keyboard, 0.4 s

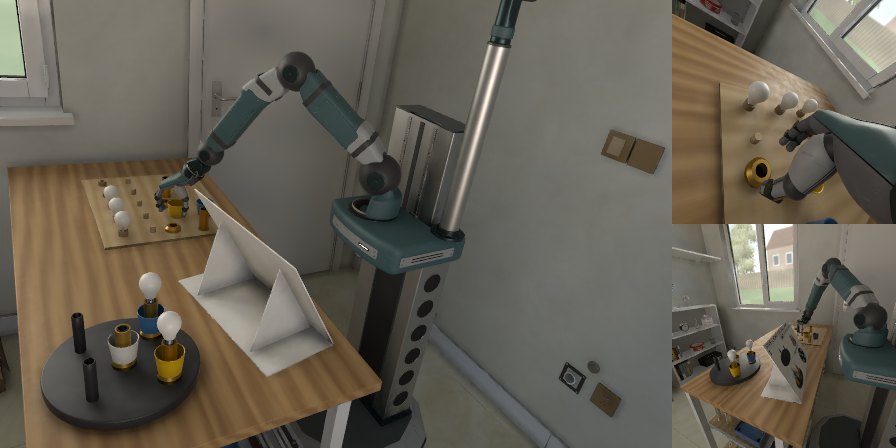R -403 717 1400, 0 100 0, -96 0 27, 58, tips 15 10 124, 21 84 126, 4 83 125. Base. Camera 796, 6 44 89, 99 -14 0

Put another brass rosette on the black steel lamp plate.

> f45 x1
